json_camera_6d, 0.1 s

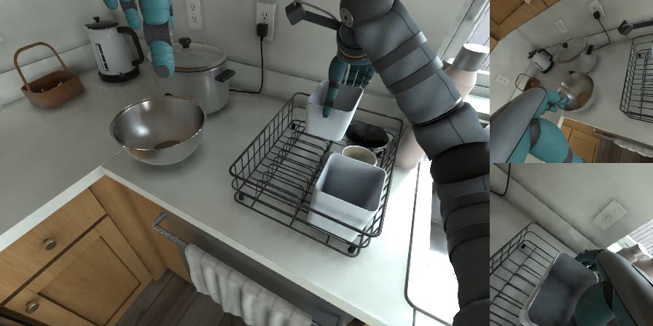R 195 -140 518, 0 70 71, 50 -61 61, 96, tips 15 -18 119, 21 114 120, 4 112 122, -13 112 118, -28 104 103. L -76 -116 218, 0 71 70, 25 68 -69, 96, tips 15 12 123, 21 -106 124, 4 -106 125, -13 -107 122, -28 -104 102. Camera 511, 0 -71 -71
{"right": {"position": [0.195, -0.140, 0.518], "rotation": [-0.863, -0.361, 0.353, 0.505, -0.613, 0.607], "gripper": 0.096, "thumb": [0.015, -0.018, 0.119], "index": [0.021, 0.114, 0.120], "middle": [0.004, 0.112, 0.122], "ring": [-0.013, 0.112, 0.118], "little": [-0.028, 0.104, 0.103]}, "left": {"position": [-0.076, -0.116, 0.218], "rotation": [0.968, -0.178, 0.179, 0.253, 0.681, -0.688], "gripper": 0.096, "thumb": [0.015, 0.012, 0.123], "index": [0.021, -0.106, 0.124], "middle": [0.004, -0.106, 0.125], "ring": [-0.013, -0.107, 0.122], "little": [-0.028, -0.104, 0.102]}}

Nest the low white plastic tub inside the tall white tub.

{"right": {"position": [0.200, -0.104, 0.484], "rotation": [-0.863, -0.355, 0.359, 0.505, -0.615, 0.606], "gripper": 0.096, "thumb": [0.014, -0.011, 0.121], "index": [0.021, 0.104, 0.123], "middle": [0.004, 0.108, 0.123], "ring": [-0.012, 0.108, 0.120], "little": [-0.028, 0.104, 0.103]}, "left": {"position": [-0.075, -0.116, 0.218], "rotation": [0.968, -0.178, 0.179, 0.253, 0.682, -0.687], "gripper": 0.096, "thumb": [0.015, 0.012, 0.123], "index": [0.021, -0.106, 0.124], "middle": [0.004, -0.106, 0.125], "ring": [-0.013, -0.107, 0.122], "little": [-0.028, -0.104, 0.102]}}
